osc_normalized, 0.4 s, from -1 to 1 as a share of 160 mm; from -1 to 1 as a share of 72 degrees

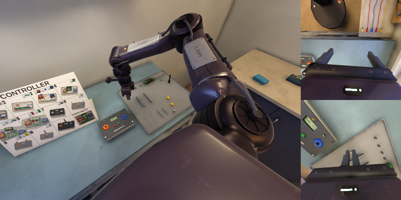R 533 -299 80, 1 -1 -100, 78 -62 1, 8. L 338 279 232, 0 0 -100, 24 97 0, 110. Base. Head -46 52. Camera 108 -54 649, 43 -45 -78, -72 -70 0

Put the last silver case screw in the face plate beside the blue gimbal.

[-0.127, 0.287, -0.007, 0.000, 0.003, 0.561, 0.99, 0.000, 0.002, -0.001, 0.000, 0.000, 0.000, -1.00, 0.000, 0.000, 0.000, 0.000, 0.000]
